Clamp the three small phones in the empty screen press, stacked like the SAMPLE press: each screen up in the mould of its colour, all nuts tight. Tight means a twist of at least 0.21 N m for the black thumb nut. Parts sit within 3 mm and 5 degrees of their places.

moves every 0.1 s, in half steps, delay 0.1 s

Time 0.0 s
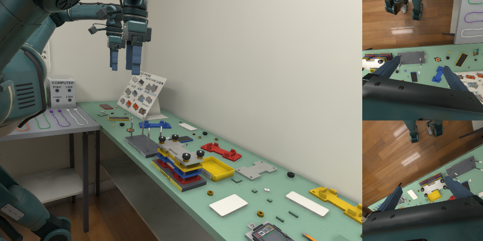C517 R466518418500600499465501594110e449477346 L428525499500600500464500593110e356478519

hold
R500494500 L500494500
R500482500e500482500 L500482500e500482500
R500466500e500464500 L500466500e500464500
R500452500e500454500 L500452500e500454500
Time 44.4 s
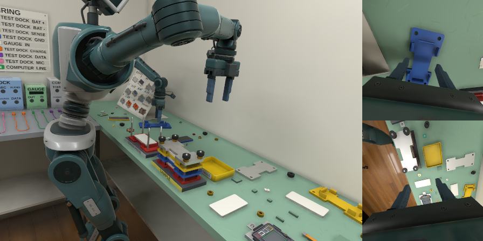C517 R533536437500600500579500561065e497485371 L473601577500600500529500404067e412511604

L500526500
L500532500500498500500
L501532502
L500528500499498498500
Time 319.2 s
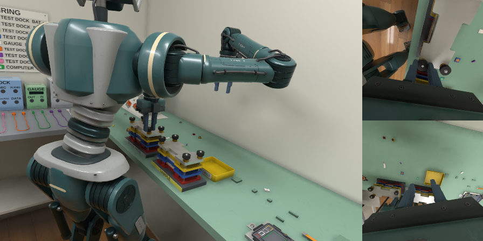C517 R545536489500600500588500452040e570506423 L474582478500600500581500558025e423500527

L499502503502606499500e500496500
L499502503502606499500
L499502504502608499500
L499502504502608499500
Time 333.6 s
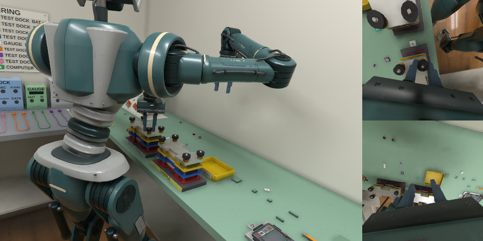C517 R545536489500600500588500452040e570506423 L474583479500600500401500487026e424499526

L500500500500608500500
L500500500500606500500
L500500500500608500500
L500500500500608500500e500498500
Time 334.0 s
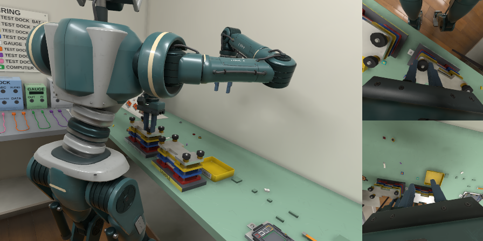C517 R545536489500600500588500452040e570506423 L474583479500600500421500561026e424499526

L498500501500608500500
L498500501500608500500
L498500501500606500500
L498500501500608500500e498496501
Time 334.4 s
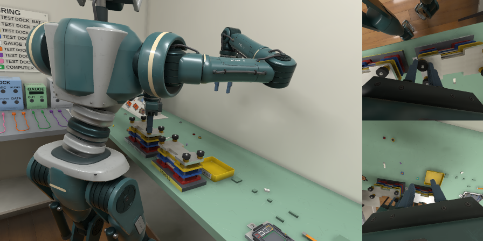C517 R545536489500600500588500452040e570506423 L474583479500600500487500599026e424500526

L498500501500608500500
L498500501502608499500
L499500503502606499500
L499500503502606499500
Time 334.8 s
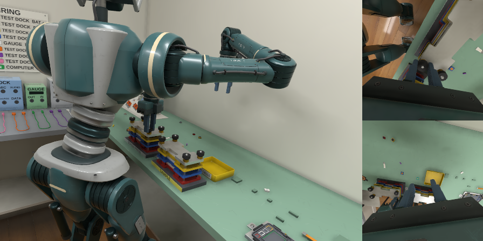C517 R545536489500600500588500452040e570506423 L474583478500600500561500579026e423500527

L499500503502606499500e503496497
L499500503502606499500
L499500503502608499500
L499500503502608499500
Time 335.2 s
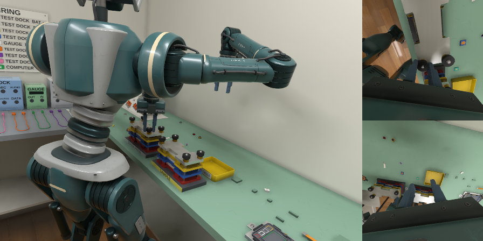C517 R545536489500600500588500452040e570506423 L474583478500600500599500514026e424500526

L501500502502608499500
L501500502500608500500e500496500
L501500502500608500500
L501500502502608499500
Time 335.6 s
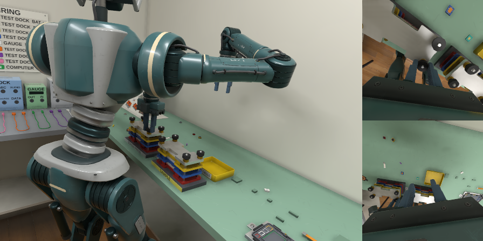C517 R545536489500600500588500452040e570506423 L474583478500600500580500440026e424500527

L501500502502608499500
L501500502500608500500
L501500502500606500500e498494501
L501500502500606500500
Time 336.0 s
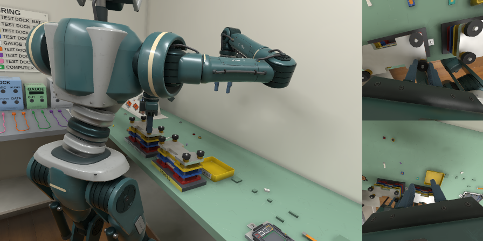C517 R545536489500600500588500452040e570506423 L474583479500600500514500401026e423501527

L501500502500608500500
L501500502500602500500
L501500502500564500500
hold
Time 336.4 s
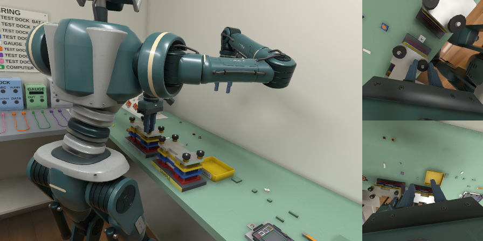C517 R545536489500600500588500452040e570506423 L474583479500600500442500418026e423501527

hold
hold
L500500500500500500511
hold
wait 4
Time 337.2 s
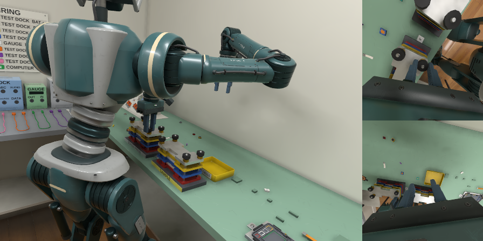C517 R545536489500600500588500452040e570506423 L474583479500600500441500419026e423501527

hold
hold
L500500500500476500500e503492497
L500500500500434500500
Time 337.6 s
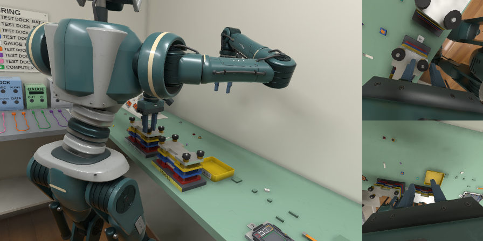C517 R545536489500600500588500452040e570506423 L474583479500600500441500419037e423501527

L500500500500404500500
L500500500500394500500
L500500500500390500500e500498500
L500500500500392500500
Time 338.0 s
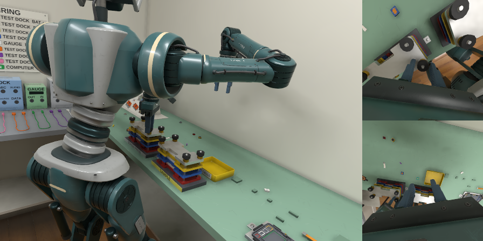C517 R545536489500600500588500452040e570506423 L474583479500600500497500400037e423501527

L500500500500392500500
L500500500500392500500e500498500
L500500500500392500500
L500500500500392500500
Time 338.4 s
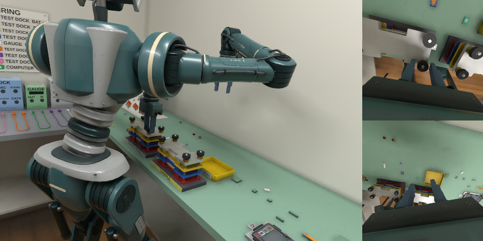C517 R545536489500600500588500452040e570506423 L474583479500600500569500428037e423501527

L500502500500392500500e500500500
L500500500500392500500
L500500500500392500500e503494497
L500500500500392500500
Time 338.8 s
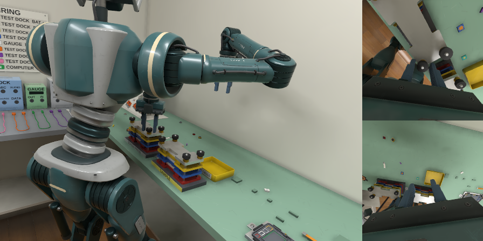C517 R545536489500600500588500452040e570506423 L474583479500600500600500498037e423500527

L500500500500392500500
L500500500500392500500e500500500
L500500500500392500500
L500500500498392501500e500500500
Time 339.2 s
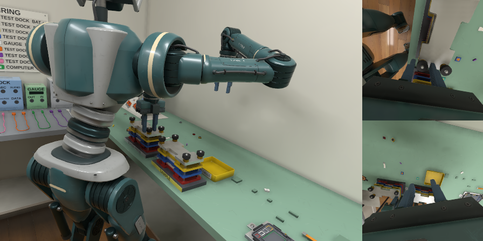C517 R545536489500600500588500452040e570506423 L474583479500600501571499570037e424500527

L500500500498392501500
L500500500500392500500e500496500
L500500500500392500500
L500500500500392500500
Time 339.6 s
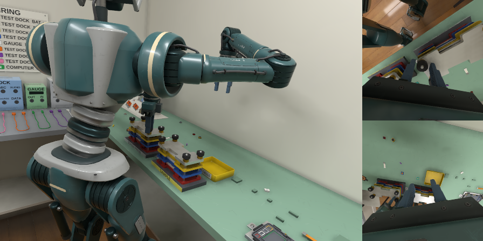C517 R545536489500600500588500452040e570506423 L474583479500600500501500600037e424500526

L500500500500390500500e500496500
L500500500500392500500
L500500500500392500500
L500500500499392498500e498498501
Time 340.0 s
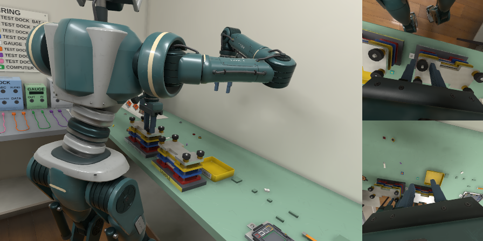C517 R545536489500600500588500452040e570506423 L474583479500600501429499571037e424500526

L500500500499390498500
L500500500500394500500e500496500
L500500500498416501500
L500500500500456500500
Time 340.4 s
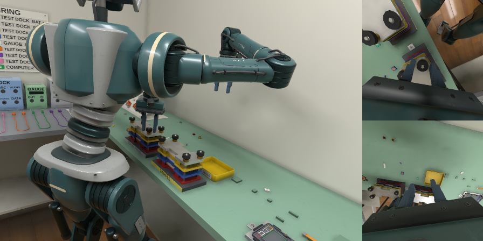C517 R545536489500600500588500452040e570506423 L474583479500600501400500500037e424499526

hold
L499500498500500500500
hold
L500500500
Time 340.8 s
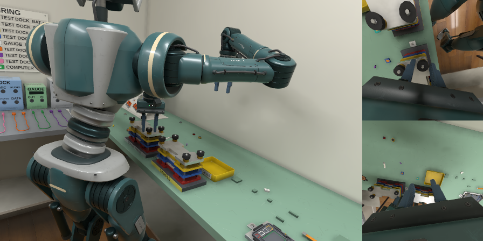C517 R545536489500600500588500452040e570506423 L474583479500600501402500481037e424499526

L500500500500500500464
hold
L500500500
hold
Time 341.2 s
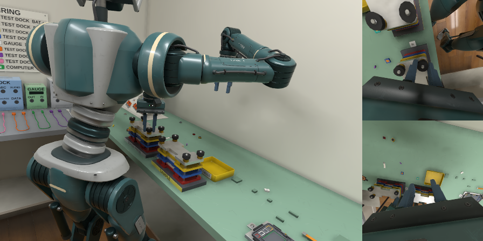C517 R545536489500600500588500452040e570506423 L474583479500600500402500481026e424500526

L500500500500508500500
L500500500500546500500
L500500500500588500500e500498500
L500500500500608500500
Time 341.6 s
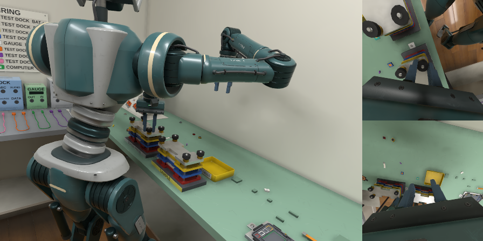C517 R545536489500600500588500452040e570506423 L474583479500600500401500513025e424500526

L500500500500612500500
L500500500500612500500
L500500500500614500500e500498500
L500500500500614500500
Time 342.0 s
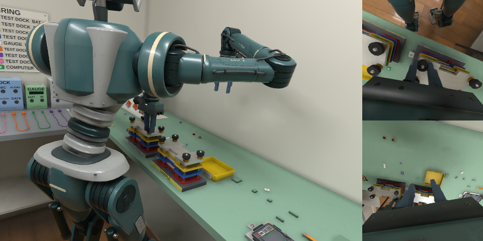C517 R545536489500600500588500452040e570506423 L474583479500600500434500575025e424500527

L498500501502614499500
L498500501502612499500
L498500501500610500500e498496501
L498500501500612500500
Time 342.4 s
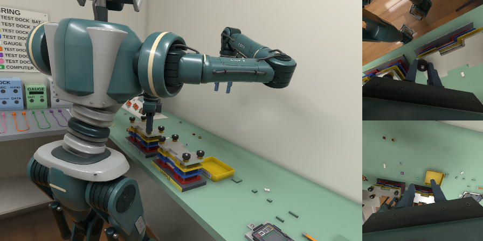C517 R545536489500600500588500452040e570506423 L474583479500600500510500600025e424500527

L499500503502612499500
L499500503502614499500
L499500503502614499500e503498497
L499500503502612499500
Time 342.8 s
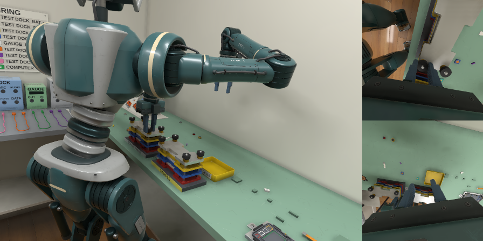C517 R545536489500600500588500452040e570506423 L474583478500600500580500560025e423501527

L499500503502612499500
L499500503502612499500
L501500502502608499500e500494500
L501500502502592499500
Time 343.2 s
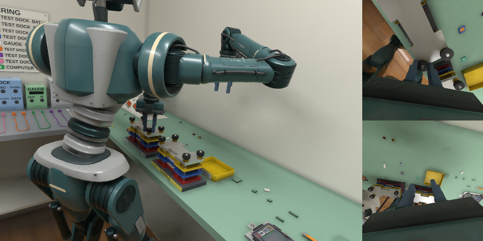C517 R545536489500600500588500452040e570506423 L474583478500600500599500483025e423501527

L501500502502570499500
L501500502500542500500
hold
hold
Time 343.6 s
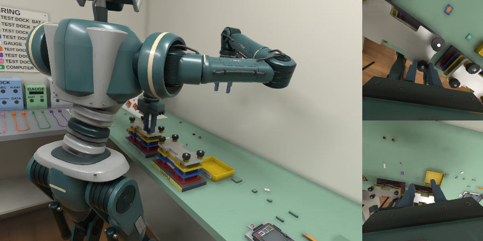C517 R545536489500600500588500452040e570506423 L474583479500600500583500445026e424501527

hold
L500500500500502500514
hold
hold
hold
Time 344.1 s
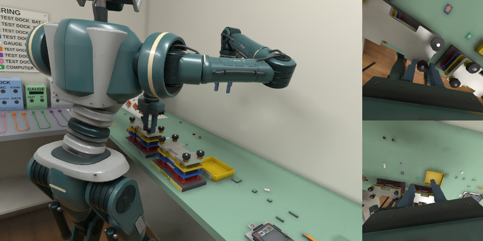C517 R545536489500600500588500452040e570506423 L474583479499600500583501444036e424501527

hold
hold
L498478501
L494456506
L473444526
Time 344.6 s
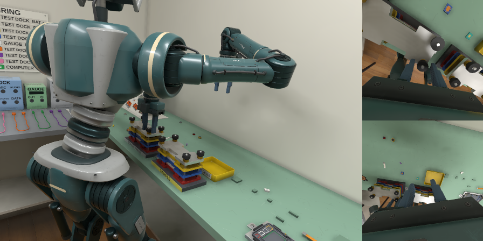C517 R545536489500600500588500452040e570506423 L474582479499600500583501444040e423500527

L450446546
L434450562e398462528
L426456569e389464520
L423460572e380476515
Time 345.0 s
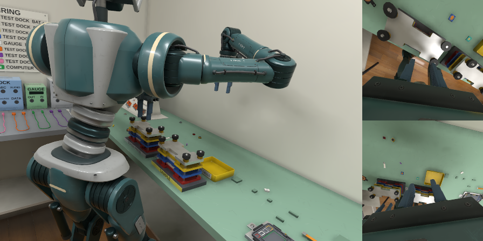C517 R545536489500600500588500452040e570506423 L465570487500600500583500444040e409493531

L425460572e380484507
L427460571
L425460572
L424460574
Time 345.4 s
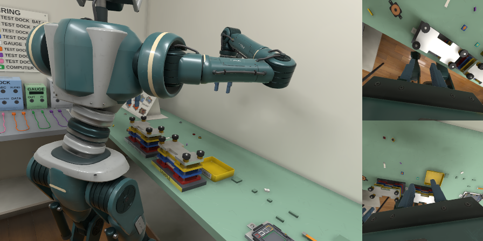C517 R545536489500600500588500452040e570506423 L449562503500600500583500444040e383489533

L424460574
L425460573502498499500e402502465
L427462571e409502461
L427460571501500502500
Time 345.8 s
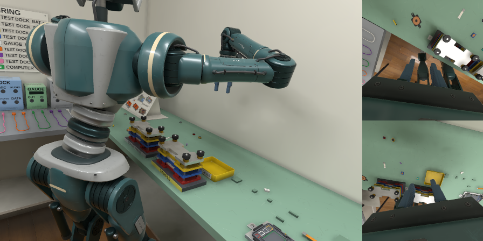C517 R545536489500600500588500452040e570506423 L433553518501600500583499444040e358489528

L425460572
L424460574
L424460574
L429462570
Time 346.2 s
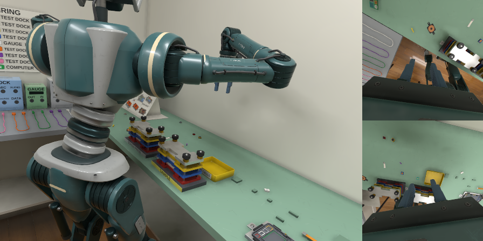C517 R545536489500600500588500452040e570506423 L417545533501600500583499444040e343492520

L435466564e473502477
L451474548
L468482532
L484492516
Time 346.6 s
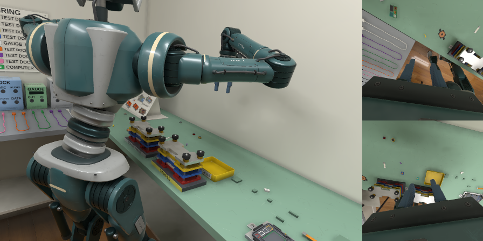C517 R545536489500600500588500452040e570506423 L403538546501600499583499444040e336494515

hold
hold
hold
hold
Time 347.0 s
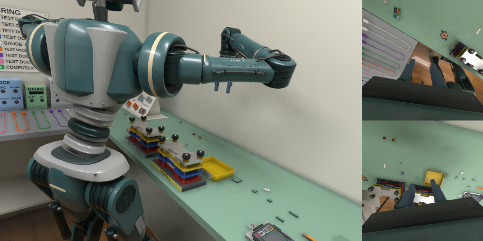C517 R545536489500600500588500452040e570506423 L401536548500600500583499444040e335494514

hold
hold
hold
hold
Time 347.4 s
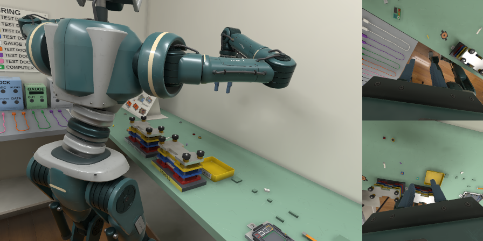C517 R545536489500600500588500452040e570506423 L401537548500600500583500444040e335494514

hold
hold
hold
hold
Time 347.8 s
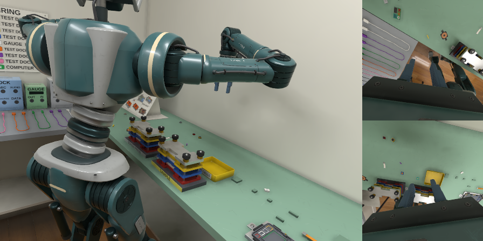C517 R545536489500600500588500452040e570506423 L401537548500600500583500444040e335494514

done
